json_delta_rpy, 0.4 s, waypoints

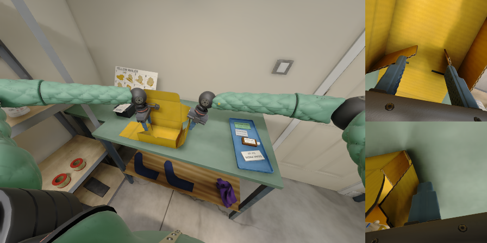R 664 136 921, -13 34 -93, 1 -94 -34, 0. L 610 402 916, 3 -5 -100, -99 -16 -3, 58. Base. Head 17 41. Camera 141 28 1446, 71 22 -67, 29 -96 0

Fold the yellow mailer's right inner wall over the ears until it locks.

{"right": {"position": {"x": 18.0, "y": 6.3, "z": 1.8}, "rotation": {"roll": 1.0, "pitch": 4.4, "yaw": 0.2}}, "left": {"position": {"x": -0.9, "y": 0.9, "z": -8.1}, "rotation": {"roll": 0.2, "pitch": 0.2, "yaw": 0.1}, "grip": 0.54}}
